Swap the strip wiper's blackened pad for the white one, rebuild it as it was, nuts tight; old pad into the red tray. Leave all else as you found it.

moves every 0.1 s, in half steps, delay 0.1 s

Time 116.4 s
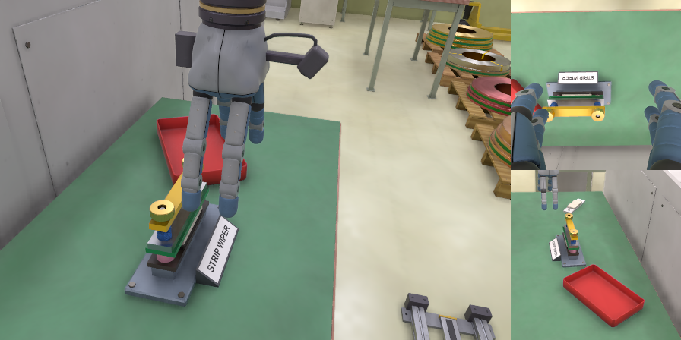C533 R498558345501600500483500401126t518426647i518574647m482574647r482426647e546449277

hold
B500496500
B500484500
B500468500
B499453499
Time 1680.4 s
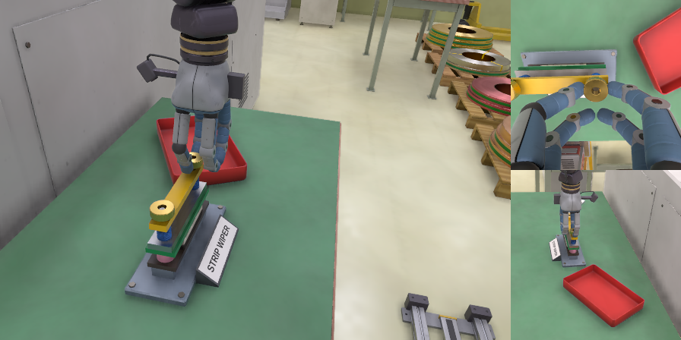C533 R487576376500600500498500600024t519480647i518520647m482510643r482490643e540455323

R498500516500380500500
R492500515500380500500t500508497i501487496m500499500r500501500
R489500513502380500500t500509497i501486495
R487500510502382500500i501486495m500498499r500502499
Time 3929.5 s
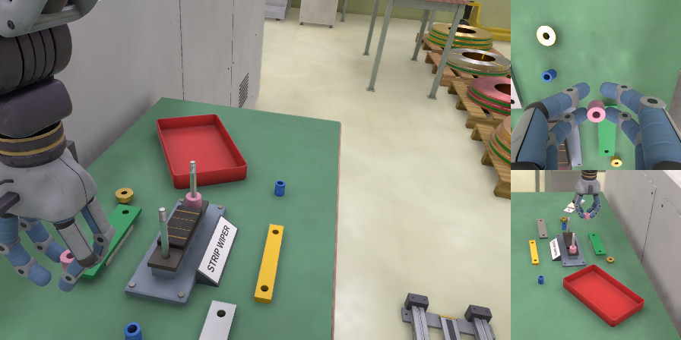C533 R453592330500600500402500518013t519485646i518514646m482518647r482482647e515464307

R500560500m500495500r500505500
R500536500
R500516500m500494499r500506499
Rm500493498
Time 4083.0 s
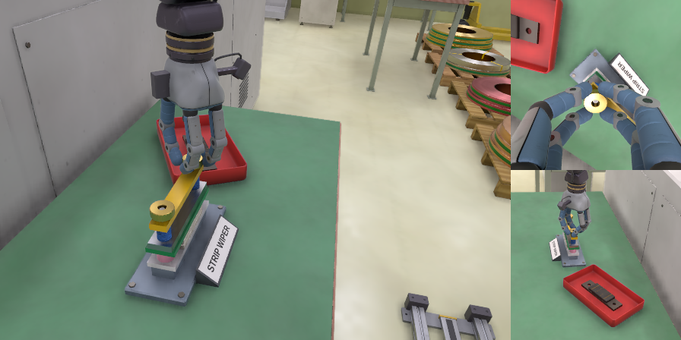C533 R483576376500600500561500421005t519489646i518510646m482511646r482489646e538457323

R500498500500502500500t500505498i500492497m500491497r500509496
R500498500500510500500t499504498i500492497r500509496
R500498500500522500500t499504498m500492497
R500498500500542500500i500492497r500509497
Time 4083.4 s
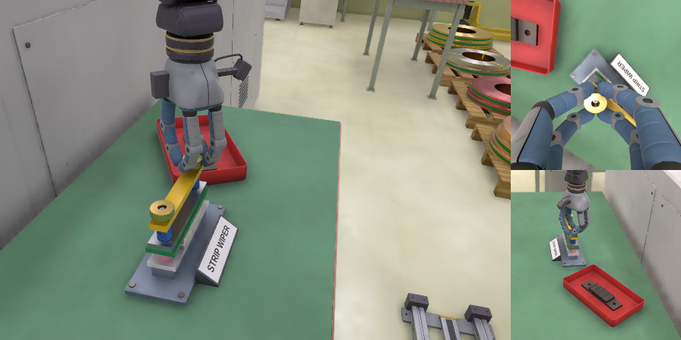C533 R483576376500600500555500416002t519491645i518509645m482509646r482490646e538457323

R500498500500562500500
R500498500500584500500t500505498i500492497m500492497
R500498500500602500500r500509496
R500498500500612500500i500491496
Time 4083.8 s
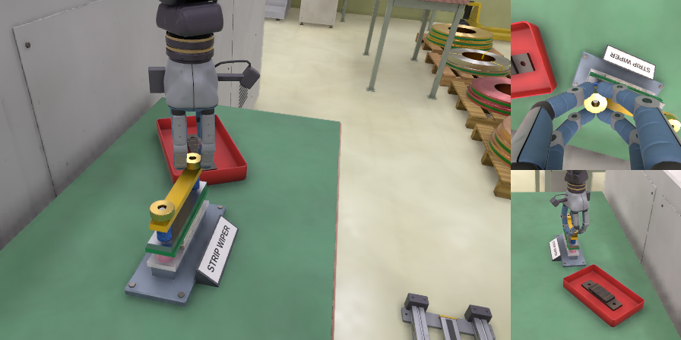C533 R483576376500600500503500400001t519492645i518509646m482508645r482491646e538456323

R500498500498614500500t499506498i500490496m500490496r500511495
R500498500498614500500t499506497i500489495m500490495
R500498500500616500500
R500498500500616498500i500490495r500511495
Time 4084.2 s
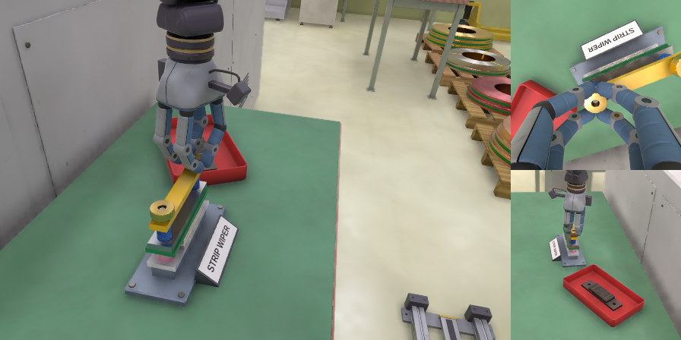C533 R483576376500600500430500428000t519492645i518508645m482507645r482491646e538456323

R500498500498614500500
R500498500498614500500
R502498500500616500500
R502498500500616498500
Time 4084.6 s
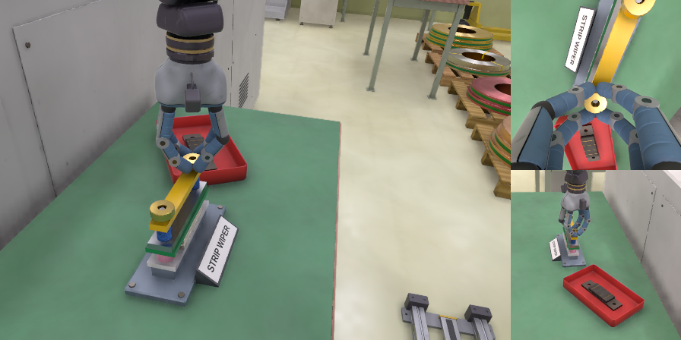C533 R483576376500600500400500500000t519492645i518508645m482507645r482491646e538457323

R500498500498614500500
R500498500498614500500
R500498500500616500500
R500498500500616500500
